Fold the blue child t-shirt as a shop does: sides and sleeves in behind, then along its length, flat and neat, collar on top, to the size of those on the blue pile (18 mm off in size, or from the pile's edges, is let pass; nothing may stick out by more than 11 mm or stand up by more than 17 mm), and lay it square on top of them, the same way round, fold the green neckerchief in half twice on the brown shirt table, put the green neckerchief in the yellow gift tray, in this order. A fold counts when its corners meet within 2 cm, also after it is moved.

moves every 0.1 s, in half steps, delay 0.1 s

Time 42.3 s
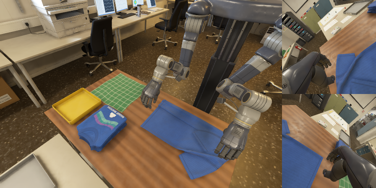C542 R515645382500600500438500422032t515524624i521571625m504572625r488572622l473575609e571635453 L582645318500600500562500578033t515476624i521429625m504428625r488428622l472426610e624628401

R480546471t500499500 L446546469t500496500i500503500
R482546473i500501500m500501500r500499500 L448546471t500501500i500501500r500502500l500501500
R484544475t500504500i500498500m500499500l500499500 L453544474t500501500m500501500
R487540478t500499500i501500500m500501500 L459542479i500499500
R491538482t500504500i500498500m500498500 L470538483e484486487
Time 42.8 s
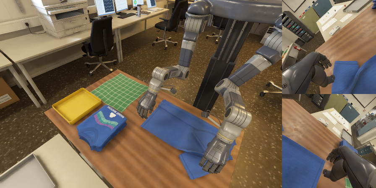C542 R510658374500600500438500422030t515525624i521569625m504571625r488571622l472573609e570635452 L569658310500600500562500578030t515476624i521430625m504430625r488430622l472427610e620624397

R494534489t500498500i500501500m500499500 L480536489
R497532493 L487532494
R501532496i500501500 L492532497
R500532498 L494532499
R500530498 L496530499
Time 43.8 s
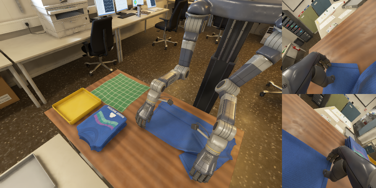C542 R509673371500600500438500422032t515523624i521570625m504570625r488571622l472573609e571635453 L564673307500600500562500578031t515476624i521430625m504430625r488430622l472427610e619624394

R502508502 L502508502
R502506502 L502506502
R502506502 L502504500
L502504500
R502504502 L502506502t500501500
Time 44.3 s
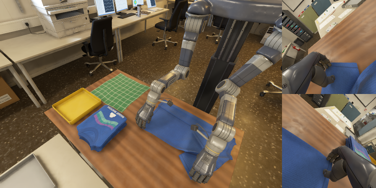C542 R509675371500600500438500422032t515524624i521570625m504570625r488571622l472573609e571635454 L564675307500600500562500578031t515476624i521430625m504430625r488430622l472427610e620624394

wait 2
Rt500504500i500498500m500499500r500495500l500495500 Lt500496499i500502500m500501500r500505500l500506500
R504504503t501516496i500492498m500496499 Lt501486497i500506499m500503499
R503504505t503529491i499485496m500492498 Lt502474492i500513497m500507498
R503504505t504535485i499481494m500490497r500497500l500497500 Lt504465485i499519494m500510497r500502500
R503502505i499485495m500491497r500496500l500496500 Lt503474488i499516495m500509498r500503500l500503500
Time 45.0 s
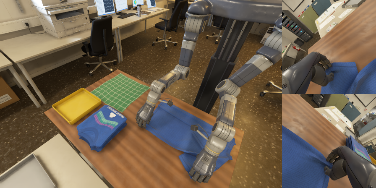C542 R509675372500600500438500422003t517544619i521560623m504564623r488566622l472568609e571635454 L564675307500600500562501578005t516457619i521439623m504435624r488435622l472433610e620624394

R505500505t502517492i500487496m500493499r500495500l500495500 Lt502485493m500507499r500504500l500504500
R505500505t502514494 Lt502490496r500505500l500504500
Rr500496500l501496500 Lt502493498i500513496r500505500l500504500
R504502503t501512495i499486496m500495499r500496500l501496500 L502502500t502495499i500512497m500502500r500504500l500504500
R505502505t501510496 Lt502496499r500503500l501504499
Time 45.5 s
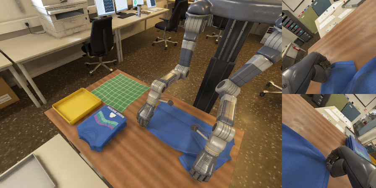C542 R509675372500600500438499422000t517548619i521561624m504559623r488559622l472561609e572636455 L564675307500600500562501578000t516449617i521442623m504443622r488441622l472439610e620624394

Rr500498500l500498500 Lt501496499r500503500l501504499
R505502505t501514494i499485495m500494499r500498500l500498500 Li499508498m500502500r500503500
R505504505r500498500l500498500 Lt502496499l500502500
R505504505t502518490i499482493m501493497r500498500l500498500 Lt503493497i499510497m500503500r500502500
R505504507t502520489i499480492m501492496r500498500l500498500 Lt503487494i499513495m500504499l500501500
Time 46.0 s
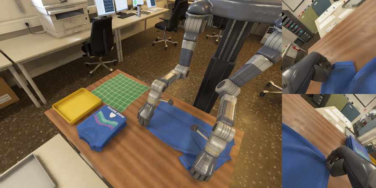C542 R510675373499600499438499422000t517547620i521561625m504557624r488556622l473557609e572636456 L564675307500600500562501578000t515450619i521444624m504445623r488445622l473443609e620624394

Rt502521488i499479492 Lt504483491i499515493m501506498r500502500l500501500
R505504505t503523487i499478491m500492496 Lt505480488i499517492m501507497l500502500
R505504505m500491496r500499500l500499500 Lt505479488i499518492
Rt504524486 Lm500508497r500501500
R501504504i503477491r500499500l500499500
